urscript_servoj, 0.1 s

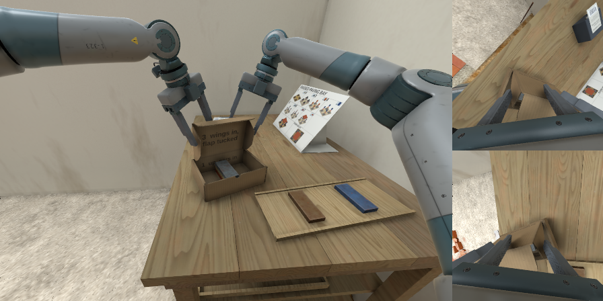R joints 117 30 -93 70 123 -92 60, 684 -148 186, 1 36 -93, -26 -90 -35, 86. L joints 128 20 -104 86 -58 72 -69, 641 -5 187, 20 -29 -93, 71 -61 35, 86. Torso joints 454. Base. Head -8 28. Camera 145 -13 388, 87 -12 -48, -14 -99 0
servoj([2.0350, 0.5304, -1.6306, 1.2197, 2.1510, -1.6077, 1.0387]) # right
rq_move(83) # right
servoj([2.2274, 0.3469, -1.8221, 1.4956, -1.0104, 1.2523, -1.2093]) # left
rq_move(84) # left
set_torso([0.454])
set_base([0.000, 0.000, 0.0000])
set_head([-0.1410, 0.4961])

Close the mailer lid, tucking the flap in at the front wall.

servoj([2.0068, 0.5531, -1.6398, 1.2829, 2.1791, -1.6412, 1.0085]) # right
servoj([2.1846, 0.3567, -1.8150, 1.5432, -0.9616, 1.2371, -1.2542]) # left
set_base([0.000, 0.000, -0.0002])
